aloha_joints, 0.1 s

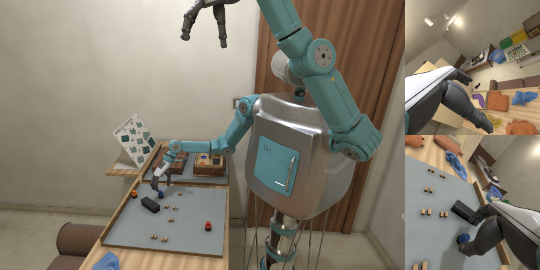R joints -1 30 22 90 46 -67 -29, 405 -472 94, -1 1 -100, 99 14 -1, 55, tips 15 12 124, 24 82 125, 6 82 125. L joints 146 -22 2 11 0 -107 22, 441 8 828, 20 0 -98, -98 0 -20, 96, tips 15 12 123, 21 -106 124, 4 -106 125. Torso joints 488. Base. Camera 801 566 847, -49 -78 -39, -85 53 -1
[2.546, -0.385, 0.034, 0.198, 0.007, -1.859, 0.391, 1.00, 0.015, 0.012, 0.123, 0.021, -0.106, 0.124, 0.004, -0.106, 0.125, -0.010, 0.515, 0.388, 1.578, 0.807, -1.166, -0.513, 0.58, 0.015, 0.012, 0.124, 0.024, 0.082, 0.125, 0.006, 0.082, 0.125, 0.488, 0.000, 0.000, 0.000]

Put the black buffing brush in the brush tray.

[2.546, -0.384, 0.034, 0.198, 0.007, -1.860, 0.391, 1.00, 0.015, 0.012, 0.123, 0.021, -0.106, 0.124, 0.004, -0.106, 0.125, 0.168, 0.504, 0.277, 1.427, 0.791, -1.158, -0.587, 0.58, 0.015, 0.012, 0.124, 0.024, 0.082, 0.125, 0.006, 0.082, 0.125, 0.488, 0.000, 0.000, 0.000]
